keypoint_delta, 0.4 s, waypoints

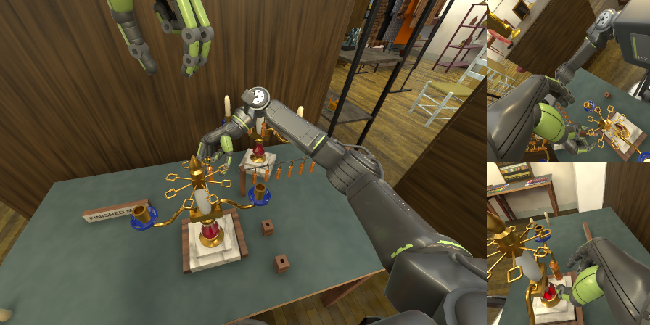R -81 346 350, -8 71 -70, -99 1 12, 20, tips 16 23 124, 15 71 125, 7 44 73, -10 40 62, -21 39 58. L -96 65 263, 0 100 0, -99 0 11, 36, tips 15 -21 124, 24 -72 125, 6 -73 125, -10 -40 66, -21 -39 60. Base. Head -15 42. Camera 572, 0 67 74, 100 0 0

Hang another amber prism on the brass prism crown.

R552495540460499501472500515t500500500i500500500m500500501r500500503l501500501 L499500501495500499504500499t500500500i500500500m500500500r500500500l501500499 B499500500 E503500
